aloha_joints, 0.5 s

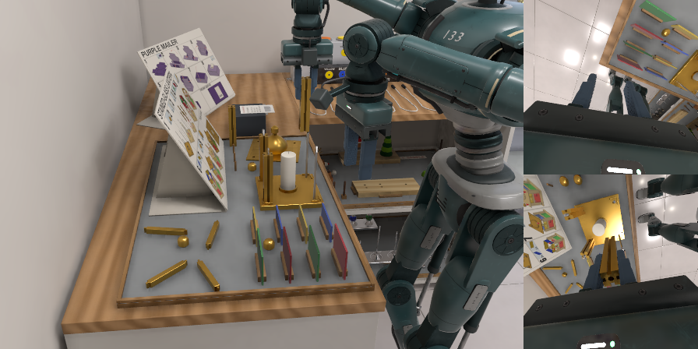R joints 114 23 -98 101 -68 87 -14, 409 -44 291, 0 0 -100, -100 0 0, 22. L joints 114 72 -98 116 -77 100 -125, 381 324 284, 0 0 -100, 18 -98 0, 47. Torso joints 485. Base. Camera 613 1070 665, -8 -88 -46, -100 9 -1
[1.986, 1.248, -1.707, 2.017, -1.343, 1.748, -2.177, 0.43, 1.990, 0.395, -1.717, 1.764, -1.190, 1.524, -0.245, 0.20, 0.485, 0.000, 0.000, 0.000]

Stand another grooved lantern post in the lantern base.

[1.984, 1.251, -1.708, 2.020, -1.345, 1.745, -2.178, 0.43, 1.973, 0.284, -1.728, 1.781, -1.199, 1.457, -0.132, 0.00, 0.487, 0.000, 0.000, 0.000]
